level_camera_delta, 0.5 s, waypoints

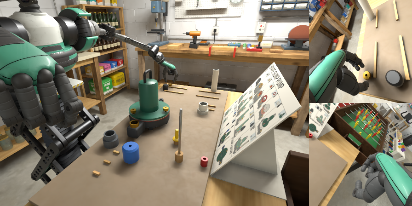R -147 130 203, 0 100 1, 94 0 -35, 14, tips 18 26 107, 17 68 108, 7 43 74, -10 41 66, -22 39 60. L 94 380 1136, 0 100 0, -100 0 -9, 37, tips 15 -21 124, 24 -73 126, 6 -73 126, -10 -40 66, -21 -39 59. Base. Camera 1254, -1 43 90, 100 3 0

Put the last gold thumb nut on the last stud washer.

R500500500500500500501t500500500i500500500m500500499r500500500l500500500 L502523501501500500501t500500500i500500500m500500500r500500500l499500500 B500500500
